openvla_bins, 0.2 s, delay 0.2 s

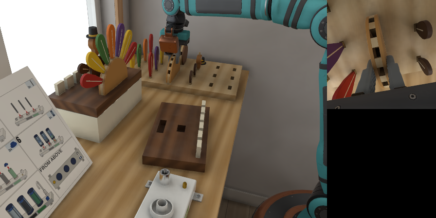R 42 -202 1224, -2 86 51, 95 17 -25, 20. Base. Camera 554, 3 -86 -51

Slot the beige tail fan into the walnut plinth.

126 124 107 128 127 127 0 128 128 128
